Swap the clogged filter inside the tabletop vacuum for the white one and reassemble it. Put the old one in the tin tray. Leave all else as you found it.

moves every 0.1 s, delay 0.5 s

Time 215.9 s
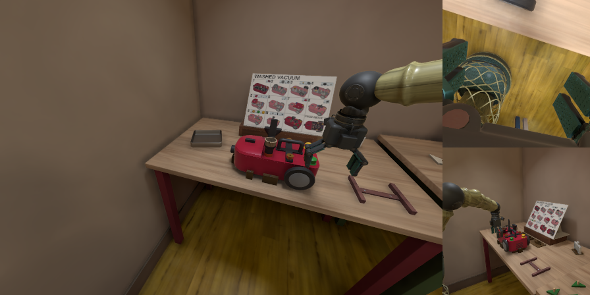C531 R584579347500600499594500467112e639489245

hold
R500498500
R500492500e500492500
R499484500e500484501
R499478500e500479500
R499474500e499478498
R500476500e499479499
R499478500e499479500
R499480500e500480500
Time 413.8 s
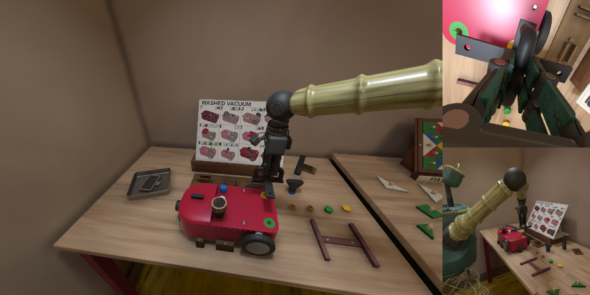C531 R542591360501600500513499599016e628501284

R495527498
R499522500
R500513499
hold
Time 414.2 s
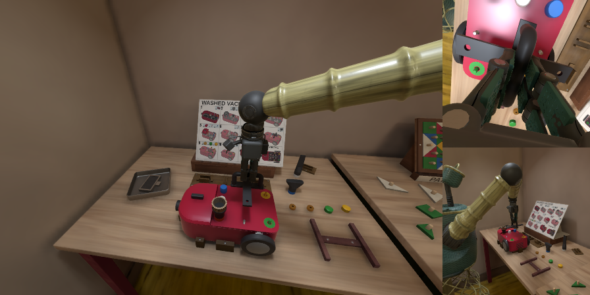C531 R521591352501600501513499599016e615494288

hold
hold
R507503500e509506500
R513507499e514508498
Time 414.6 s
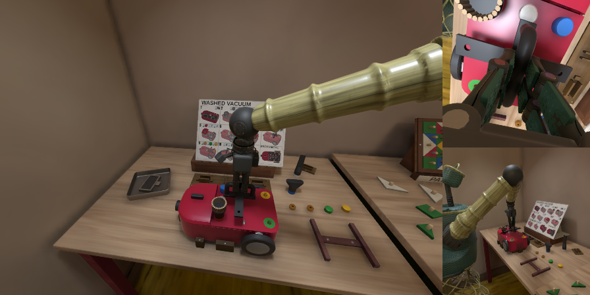C531 R517602350500600500513500599016e611496293

R513512498e511507499
R508513498e506505501
R503508499500499500500e502502501
R500502500
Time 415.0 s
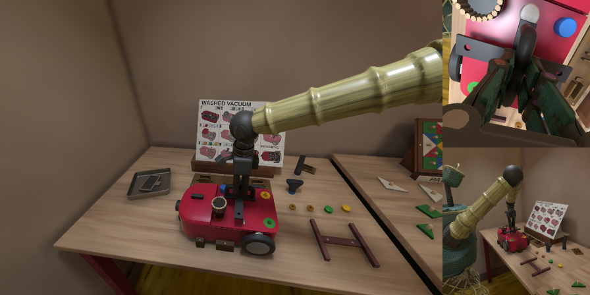C531 R517602350501600500512500599016e613497293

hold
hold
R500501500
R500503500500501500500
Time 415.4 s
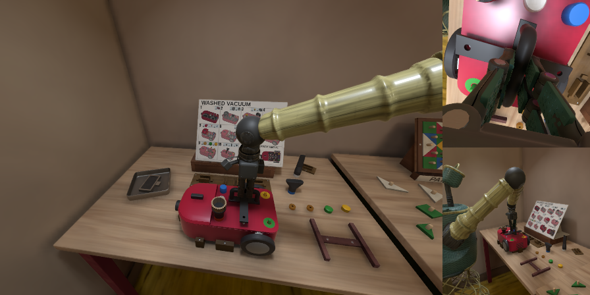C531 R522607349500600500512500599016e616499293

R500505499
R500505499
R500505500
R500505500
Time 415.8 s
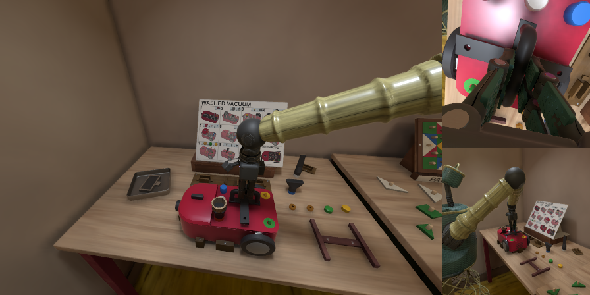C531 R522607349500600500512500599016e616499293

R500506500
R499505500
R499505500
R500504500
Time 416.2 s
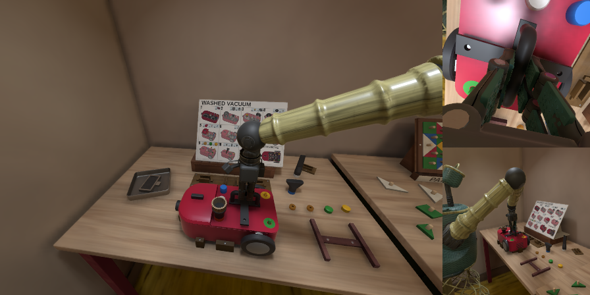C531 R522610349500600500513500599016e616500294

R500500500
hold
hold
hold
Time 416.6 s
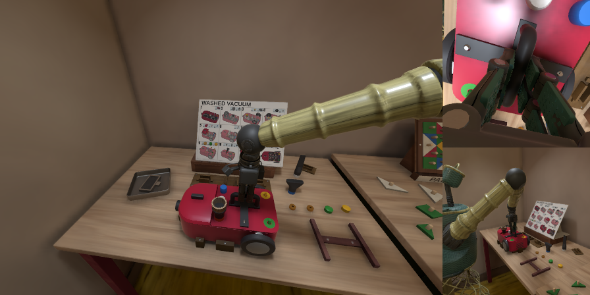C531 R522612349500600500513500599016e615500295

hold
hold
R500500500500500500515
hold
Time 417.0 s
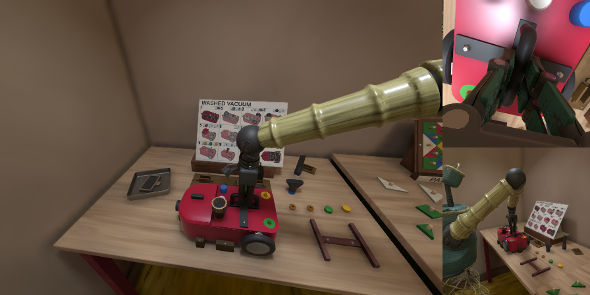C531 R522612349500600500513500599016e615500295

hold
hold
hold
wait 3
R500489499
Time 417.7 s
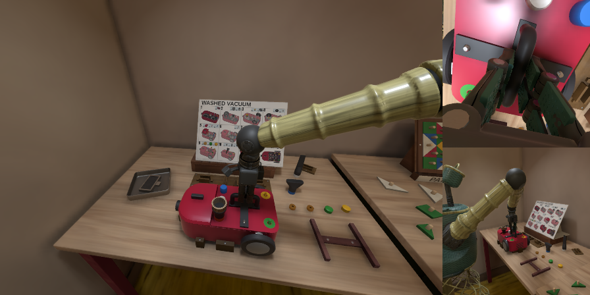C531 R522612349500600500513500599024e615500295

R502479500500499500507
R514477504500495500500
R527482509499489500500e527510487
R537489513499485500500e534517488
R541497513500483500500e534519488
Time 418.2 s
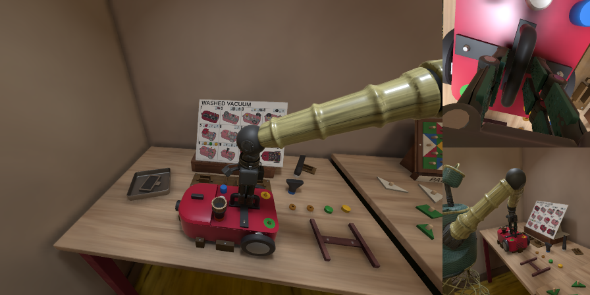C531 R522612349500600500513500599031e615500295

R540503513500483500500e531520489
R539508513500483500500e528521491
R537516513500483499500e525523495
R536523511500482499500
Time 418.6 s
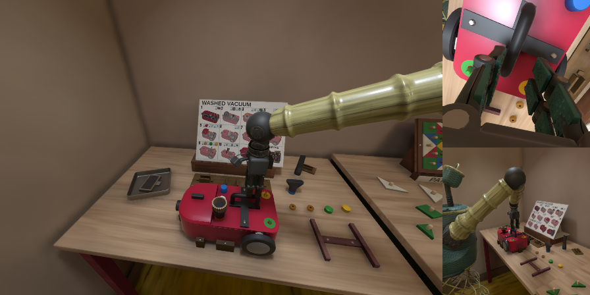C531 R533603352500600500498500600038e625502288

R533526511500482499500
R532527511500483500500
R530530510500483500500
R528533509501483499500e516526500
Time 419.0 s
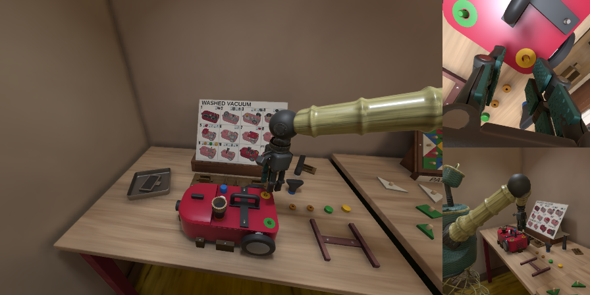C531 R548605357499600500475500597038e636509285

R526535508501483499500e515527501
R524536508500483500500e513525501
R524535508500483500500e511524501
R523534507501483499500e510523501
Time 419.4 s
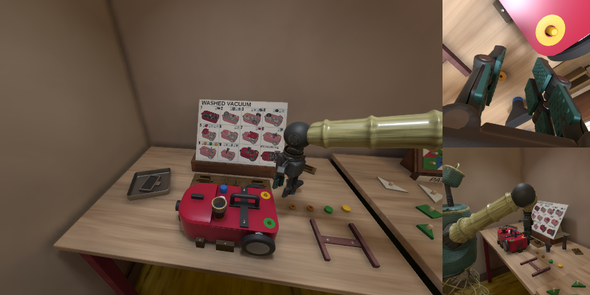C531 R563617362499600499450501587038e645520284

R520530506501486499500e508519501
R514522504500490500500e505513501
R507511503500495500500e503508500
hold
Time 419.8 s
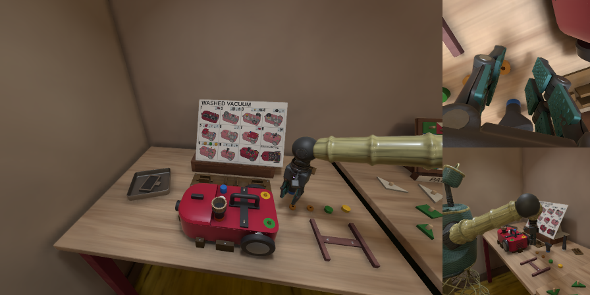C531 R575633365499600499429500571038e652532284

hold
hold
R499505500501500500500
R498512501501499500500
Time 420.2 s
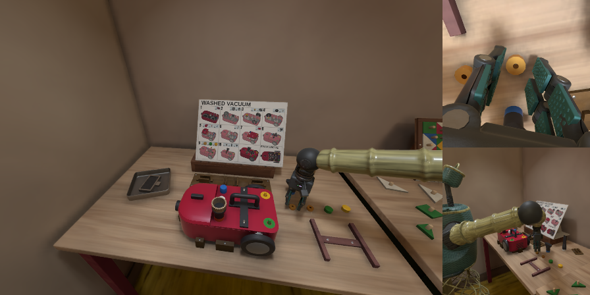C531 R583645368500600499417500556038e655541284

R498515500
R499514500
R500508500
hold
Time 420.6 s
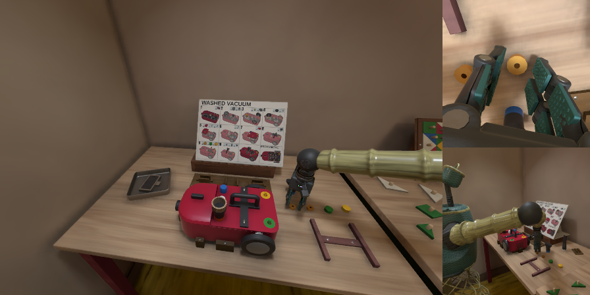C531 R583645368500600500417500556038e656541284

hold
R499500500500500500480
hold
hold
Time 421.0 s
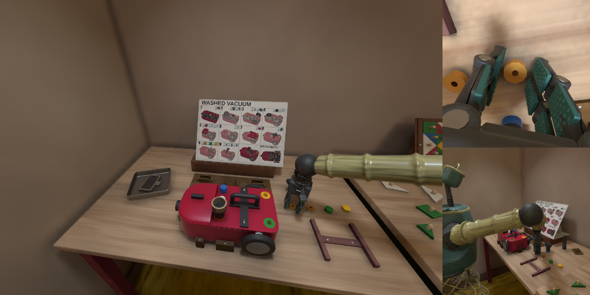C531 R582651368500600500416500555038e655543286

hold
hold
hold
R500499500500500500490
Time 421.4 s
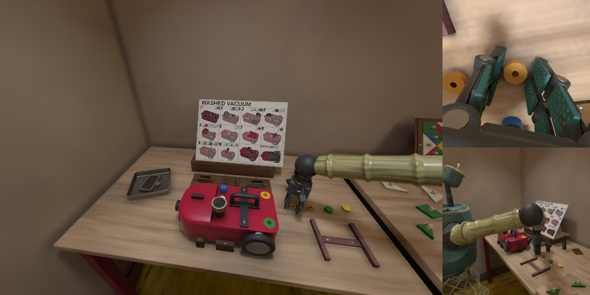C531 R582651368500600500416500555030e655543286

hold
hold
hold
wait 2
R497489499500498500500e500496498
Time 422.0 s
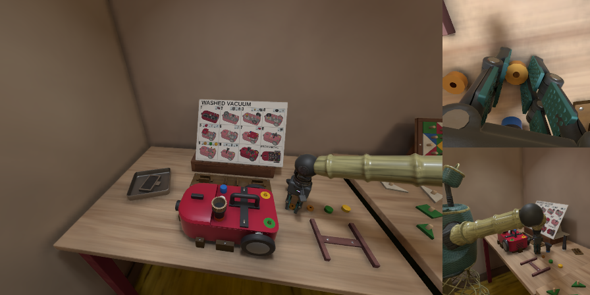C531 R582651368500600500416500555025e655543286

R493477499500494500500e499492497
R488469500500489499500e497488498
R483465500500484499500e494486500
R480463500500482500500e493485500
R480464499500482500500e493486501
R480463499499482500500e492486502
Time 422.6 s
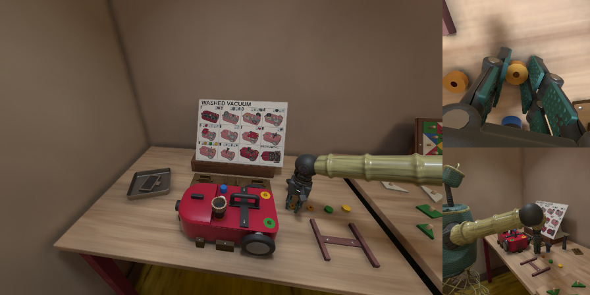C531 R582649368500600500416500554025e655543286

R479465500499482500500e491486503
R475470500500482500500e489488506
R471476500500482500500e488491510
R466481499500482500500e484493515
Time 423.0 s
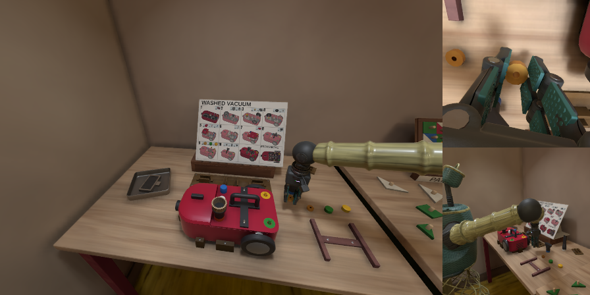C531 R574632368500600501405500531025e652535285

R463484500500482500500e482493517
R461485500499482500500e481494518
R461485499499483500500
R462486499500483500500
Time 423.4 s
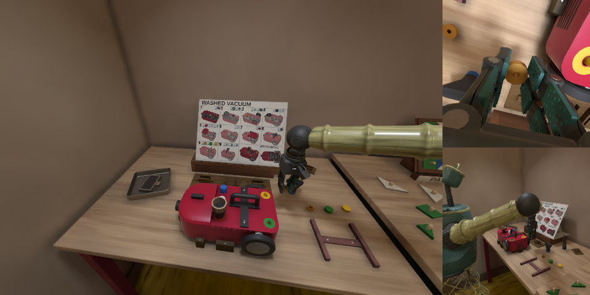C531 R566619368500600501400500507025e649531287

R462484500500482501500
R462484500500482501500e479497517
R463486499500483500500e479499518
R470494499500486500500
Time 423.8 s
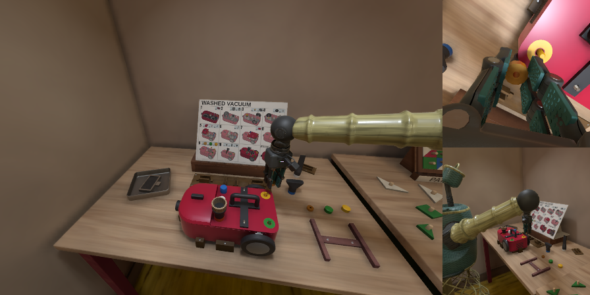C531 R550612368500600500402500479025e641528294

R479501500500490500500
R489502500500495501500
hold
hold
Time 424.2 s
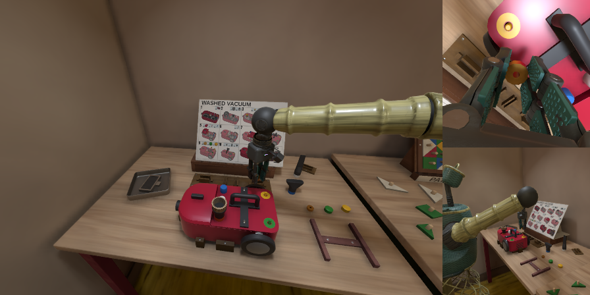C531 R534605368500600500411500454025e631524302

hold
hold
R501506499500501499500
R503513497
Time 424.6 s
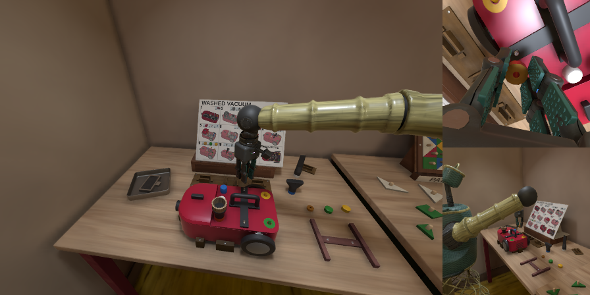C531 R524604368500600500420500440025e625525307

R502519498
R501521499e501510505
R500520500e501511505
R499516500e500509505
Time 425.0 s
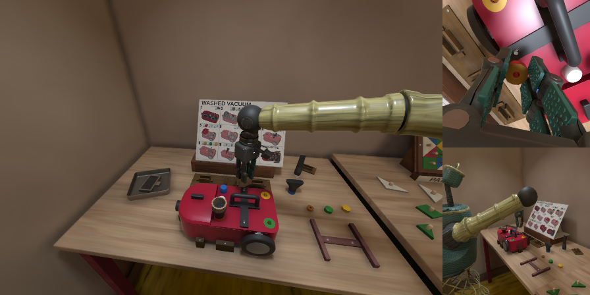C531 R524604368499600500420500440025e625525307

R500508500
R500502500
hold
hold
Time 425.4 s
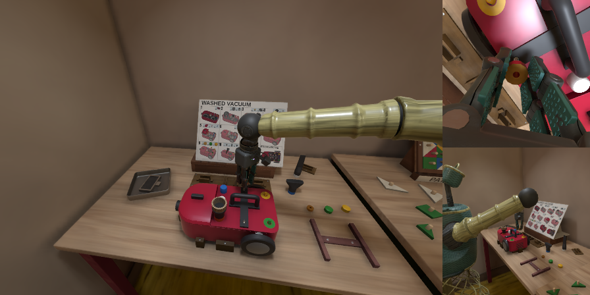C531 R525611367500600500419500441025e626527308

hold
R499502499500501500500
R499504499
R500506500
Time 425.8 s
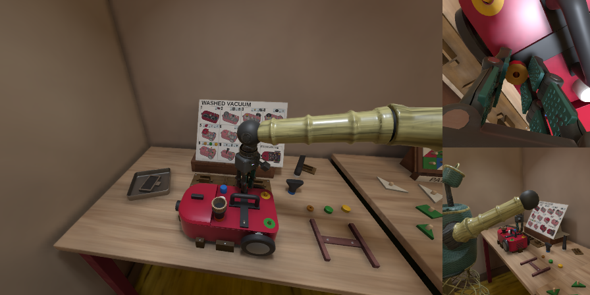C531 R525616367500600500419500441025e626530309

R500506500
R500498500
hold
hold
hold
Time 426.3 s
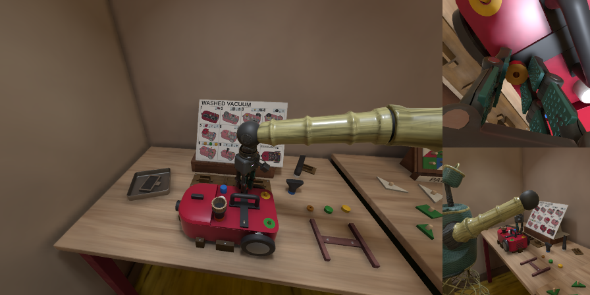C531 R524617367500600500419500442025e626530310

hold
hold
R499500500500517500500
R499502500500535500500e494488498
R500501500500545500500
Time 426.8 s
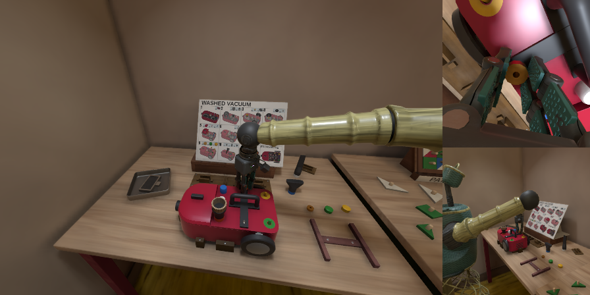C531 R525618367500600500419500442025e626530310

R500501500501549500500e491483496
R500501500501552500500
R500501500501552500500e489480495
R500501500501552500500
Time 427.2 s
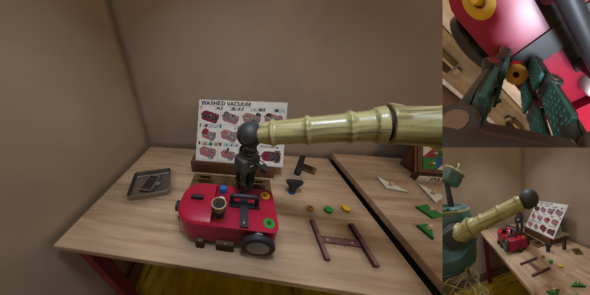C531 R524618367500600500406500465025e624527309

R500501500501553500500
R500501500501554500500e484475492
R500501500501555500500
R500500500501555500500e481475491
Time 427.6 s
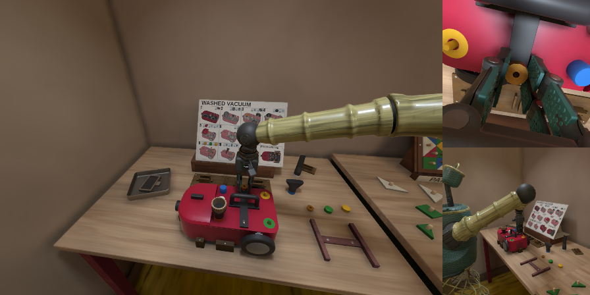C531 R524618367500600500405501531025e621521308

R500500499501554500500
R500499499501549500500
R500498500501543500513e480477491
R500498500501528500500
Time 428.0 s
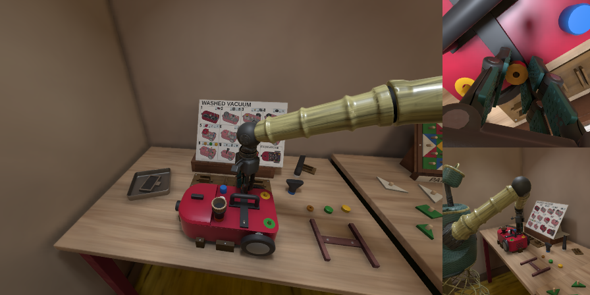C531 R524618367500600499457501591025e614511305

R500498500501509500500
R500500500501487500500
R500500500500469500500e517516506
R500501500500457499500
